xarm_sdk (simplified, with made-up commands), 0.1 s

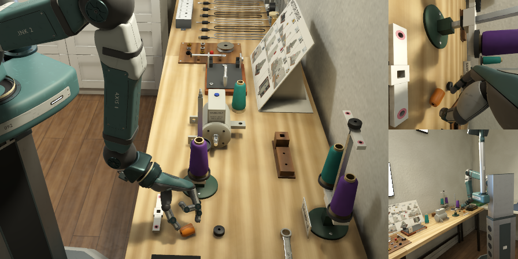R 495 160 46, 54 -29 -79, 48 88 1, 23, tips 16 20 124, 15 73 125, 6 43 73. Base. Camera 914 -401 848, -46 65 -60, 81 58 0
arm.set_servo_cartesian([494.7, 160.1, 46.4, 179.1, 37.9, 150.6])
arm.set_gripper_position(206)
arm.move_thumb(15.5, 20.1, 123.9)
arm.move_index(15.3, 73.3, 125.1)
arm.move_middle(6.1, 43.4, 73.1)
base.move(0.0, 0.0, 0.0)

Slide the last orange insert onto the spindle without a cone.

arm.set_servo_cartesian([495.0, 159.7, 46.6, 179.7, 30.1, 145.1])
arm.set_gripper_position(166)
arm.move_thumb(15.4, 22.0, 123.5)
arm.move_index(15.4, 71.4, 125.0)
arm.move_middle(6.1, 43.5, 73.6)
base.move(0.2, 0.0, 0.0)
